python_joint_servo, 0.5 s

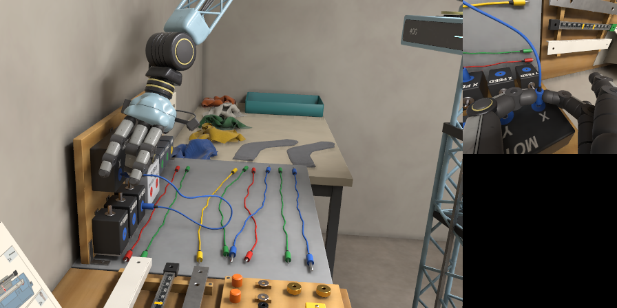R joints 19 76 43 81 -55 22 -34, 900 181 178, 30 34 -89, 24 88 42, 6, tips 0 -17 158, 30 95 177, 0 13 160, -30 94 176. Torso joints 840. Base. Camera 880 1143 529, -18 -94 -30, -98 18 4
arm.servo_j([0.340, 1.319, 0.748, 1.410, -0.966, 0.382, -0.586])
arm.gripper.move(0.006)
arm.move_thumb(0.000, -0.017, 0.158)
arm.move_index(0.030, 0.095, 0.177)
arm.move_middle(0.000, 0.013, 0.160)
arm.move_ring(-0.030, 0.094, 0.176)
torso.move(0.840)
base.move(0.000, 0.000, 0.000)

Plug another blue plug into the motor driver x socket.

arm.servo_j([0.350, 1.352, 0.781, 1.347, -0.950, 0.425, -0.642])
arm.gripper.move(0.000)
arm.move_thumb(0.000, 0.006, 0.142)
arm.move_middle(0.000, -0.023, 0.131)
